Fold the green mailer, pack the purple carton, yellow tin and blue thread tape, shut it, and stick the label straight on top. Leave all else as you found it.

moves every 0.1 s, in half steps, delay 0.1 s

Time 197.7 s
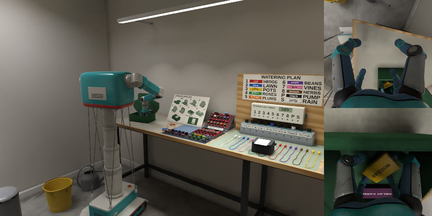C511 R458640840500600500404500472063t500462623i542500623m500538623r459500623e495562782 L381613865500600500472500596096t500555623i555500623m500445623r445500623e308557862

R500498497t500491500i469500490m500503500r531500490
R500496497t500489500i472500492m500507500r528500492
R500494497i473500492m500509500r526500492
R499484498i475500493m500508500r525500493
R499452498i476500493m500506500r524500493e517470504
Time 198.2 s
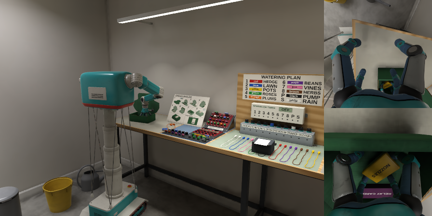C511 R458640840500600499404500472080t500452623i542500623m500545623r458500623e495561782 L381613865500600500472500596096t500555623i555500623m500445623r445500623e308557862

R499420498t500499500i478500494r522500494
R499406498i479500495r521500495
R503410492500502500500i480500495r520500495
R525444455500504500500i482500496r518500496
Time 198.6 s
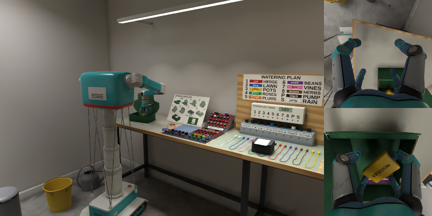C511 R458623840500600500404500473085t500451623i542500623m500549623r458500623e500553783 L381613865500600500472500596096t500555623i555500623m500445623r445500623e308557862

R547478417500506503500i483500496r517500496
R557496398500506503500i484500497r515500497
R556500396498506501500i486500497r514500497
R554502398498506501500i487500498r513500498
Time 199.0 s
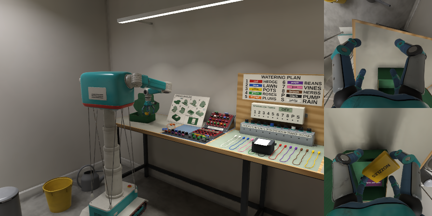C511 R468619823499600500403499477085t500451623i542500623m500549623r458500623e513549770 L381613865500600500472500596096t500555623i555500623m500445623r445500623e308557862

R556504399500508500500i489500498r511500498
R556506399500508500500i490500498r510500498 L500496497
R556510399498506501500i491500499r509500499
R554512401498506501500i493500499r507500499
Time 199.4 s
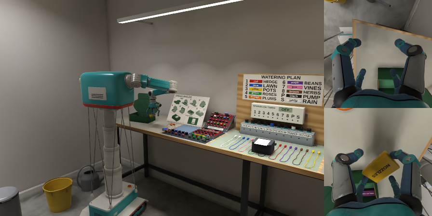C511 R481620801499600501402499482085t500450623i542500623m500549623r457500623e525546749 L381613865500600500472500596096t500555623i555500623m500445623r445500623e308557862

R554514401500508500500i494500499r506500500
R554516401500508500500i495500499r505500500
R554516401499506498500i497500500r504500500
R556518402499506498500i498500500r503500500
